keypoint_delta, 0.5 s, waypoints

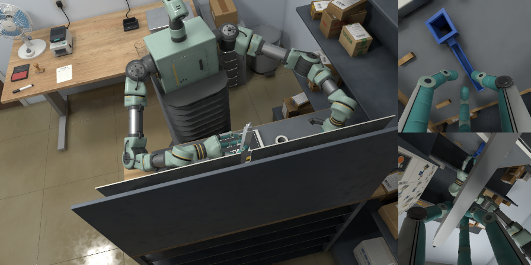R 35 1020 659, 94 14 31, -31 -2 95, 13, tips 0 -33 146, 5 2 146, -5 2 146. L 401 1216 749, -9 100 -2, -21 0 98, 30, tips 0 23 147, 20 -11 147, -20 -12 147. Base. Camera 2137, -10 82 57, 99 12 0

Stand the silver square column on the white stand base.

R502525506509467477499469514t500529486i466481467m534481467 L500500500502500496500500504t500500500i500500500m500500500 B500500500
